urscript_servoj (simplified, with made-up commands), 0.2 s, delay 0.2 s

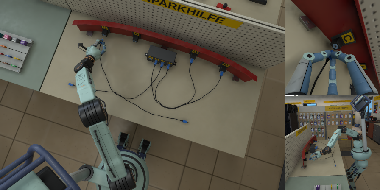R joints -40 51 77 70 -41 10, 665 387 62, 90 -1 -43, 20 -87 45, 4, tips 0 -14 145, 3 1 145, -12 7 145. Torso joints 259. Base. Camera 275 -9 1193, 13 4 -99, 30 -95 0
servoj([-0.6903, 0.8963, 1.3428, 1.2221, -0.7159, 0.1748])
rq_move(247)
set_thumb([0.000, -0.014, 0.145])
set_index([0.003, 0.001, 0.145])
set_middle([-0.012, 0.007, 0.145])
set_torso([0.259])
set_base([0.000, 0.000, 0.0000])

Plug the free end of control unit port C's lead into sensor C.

servoj([-0.6849, 0.9032, 1.3212, 1.2388, -0.7053, 0.1562])
rq_move(255)
set_thumb([-0.001, 0.002, 0.136])
set_index([-0.001, -0.001, 0.142])
set_middle([0.005, -0.011, 0.130])
set_base([0.000, 0.000, 0.0002])
